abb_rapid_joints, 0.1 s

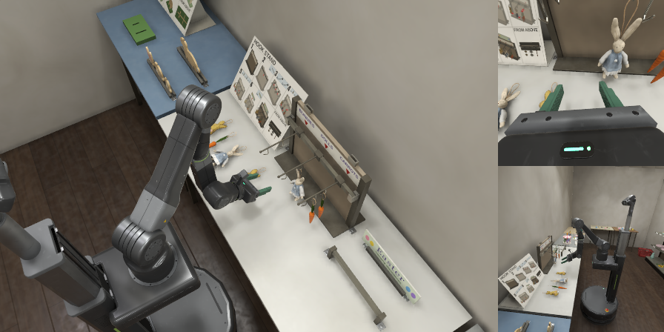R joints -26 59 118 17 -57 -2, 537 104 111, 85 14 -51, 17 -99 2, 69. Torso joints 505. Base. Camera 141 -625 1456, 24 51 -83, 87 -49 -4
MoveAbsJ [-26.2,59.3,118.4,17.4,-57.3,-1.9], vmax, fine, tool0;
g_MoveTo 69.1;
Set_torso [505.2];
Set_base [0.0,0.0,0.0];

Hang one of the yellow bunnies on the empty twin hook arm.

MoveAbsJ [-25.3,55.0,118.1,11.1,-44.7,3.1], vmax, fine, tool0;
Set_base [0.1,0.0,0.0];
